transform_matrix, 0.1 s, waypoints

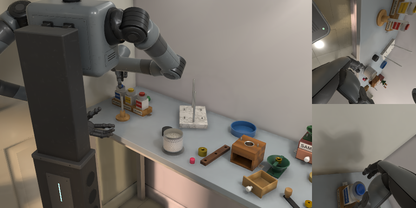R 514 62 129, -1 0 -100, 91 42 0, 84, tips 17 -3 123, 28 97 125, 6 97 125, -13 40 67. L 100 -67 143, 20 -91 35, -35 27 90, 96, tips 17 13 122, 29 -106 123, 6 -107 125, -18 -107 121. Base. Camera -967 -680 818, 84 30 -45, 34 -94 0
right matrix: -0.416 0.909 -0.006 0.514 0.909 0.416 0.005 0.062 0.007 -0.004 -1.000 0.129; gripper: 0.084; thumb: 0.017 -0.003 0.123; index: 0.028 0.097 0.125; middle: 0.006 0.097 0.125; ring: -0.013 0.040 0.067
left matrix: 0.915 -0.350 0.201 0.100 0.304 0.269 -0.914 -0.067 0.266 0.897 0.353 0.143; gripper: 0.096; thumb: 0.017 0.013 0.122; index: 0.029 -0.106 0.123; middle: 0.006 -0.107 0.125; ring: -0.018 -0.107 0.121
base: 0.000 0.000 0.000

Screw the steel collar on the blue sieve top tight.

right matrix: -0.425 0.905 -0.009 0.481 0.905 0.425 0.001 0.040 0.005 -0.008 -1.000 0.175; gripper: 0.085; thumb: 0.016 -0.004 0.123; index: 0.029 0.098 0.125; middle: 0.006 0.098 0.125
left matrix: 0.915 -0.353 0.196 0.100 0.301 0.273 -0.914 -0.067 0.269 0.895 0.356 0.143
